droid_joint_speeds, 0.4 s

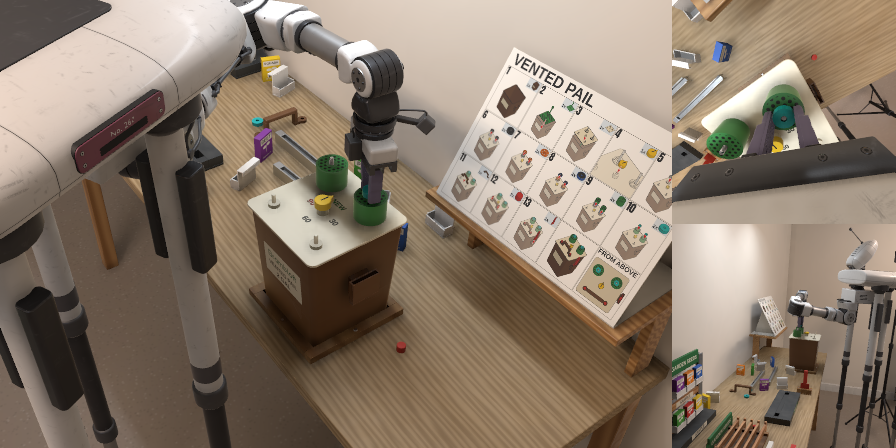R joints -14 97 75 131 75 97 106, 454 -275 302, 0 0 -100, -71 -71 0, 28. Torso joints 681. Base. Camera -485 -723 1117, 66 36 -65, 49 -87 1

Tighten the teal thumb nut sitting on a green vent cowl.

[0.01, -0.04, -0.02, 0.00, 0.02, 0.04, -0.08, 1.00, 0.000, 0.000, 0.000, 0.000]
